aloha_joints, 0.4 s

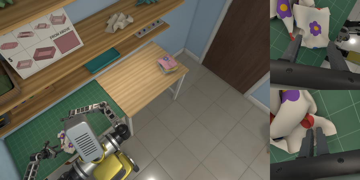R joints 72 10 -92 65 -97 59 -21, 521 37 776, 10 33 -94, 97 -25 1, 7. L joints 54 76 -65 121 -78 59 -35, 371 208 887, 10 -56 -82, -95 -30 9, 52. Torso joints 375. Base. Camera -280 -73 2303, 38 -32 -86, -68 -73 -3
[0.948, 1.326, -1.132, 2.103, -1.369, 1.029, -0.614, 0.47, 1.261, 0.180, -1.612, 1.141, -1.695, 1.025, -0.371, 0.07, 0.375, 0.000, 0.000, 0.000]

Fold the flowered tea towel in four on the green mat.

[0.896, 1.316, -1.100, 2.044, -1.207, 0.981, -0.988, 0.50, 1.259, 0.178, -1.616, 1.151, -1.693, 1.032, -0.358, 0.07, 0.375, 0.000, 0.000, 0.000]
